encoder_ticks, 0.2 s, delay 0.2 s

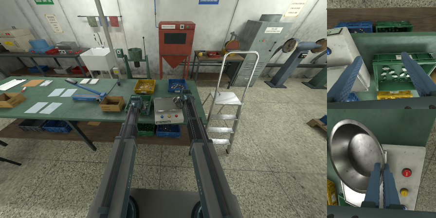R joints -4 118 146 0 -64 -89, 819 -123 156, 44 2 -90, -90 -4 -44, 5. L joints 5 63 106 0 -68 0, 707 222 149, 37 3 -93, -8 100 0, 80. Torso joints 661. Camera 45 4 837, 73 4 -68, 5 -100 0
2006,118,146,2042,1325,1039,5,2100,63,106,2050,1276,2049,80,661

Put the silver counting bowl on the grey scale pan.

1933,137,165,2031,1331,1066,0,2100,62,105,2050,1276,2049,80,661
